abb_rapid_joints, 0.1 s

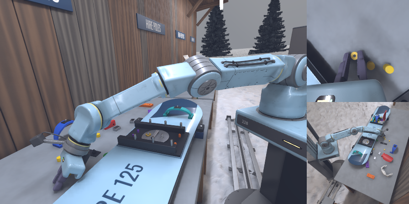R joints -7 82 -33 34 54 44 121, 892 23 16, 60 19 -78, 29 -96 -1, 18. Torso joints 568. Base. Camera 715 425 325, -25 -92 -30, -96 28 -7
MoveAbsJ [-7.2,82.2,-32.7,34.5,53.5,44.1,120.8], vmax, fine, tool0;
g_MoveTo 18.1;
Set_torso [568.2];
Set_base [0.0,0.0,0.0];

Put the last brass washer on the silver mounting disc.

MoveAbsJ [-8.0,79.6,-32.3,37.9,53.3,44.0,119.0], vmax, fine, tool0;
g_MoveTo 8.6;
Set_base [-0.1,-0.1,0.0];
